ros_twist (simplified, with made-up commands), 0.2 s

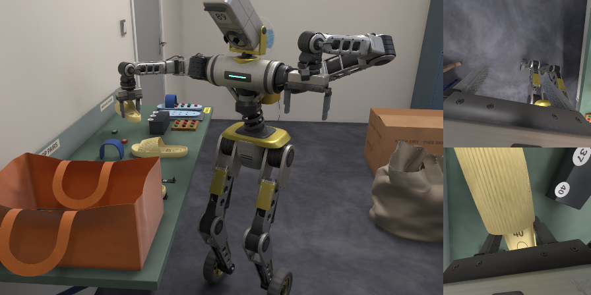R 155 -543 925, 0 0 -100, -88 48 0, 60. L 300 350 1122, 0 0 -100, 0 -100 0, 110. Base. Camera 1418 753 1486, -78 -49 -38, -53 85 0

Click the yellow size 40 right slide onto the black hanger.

right_twist: {linear: {x: 0.173, y: 0.213, z: -0.001}, angular: {x: 0.00, y: -0.04, z: 0.56}}
right_gripper: {position: 0.052}
left_twist: {linear: {x: 0.000, y: 0.000, z: 0.000}, angular: {x: 0.00, y: 0.00, z: 0.00}}
left_gripper: {position: 0.110}
cmd_vel: {linear: {x: 0.000, y: 0.000}, angular: {z: 0.00}}
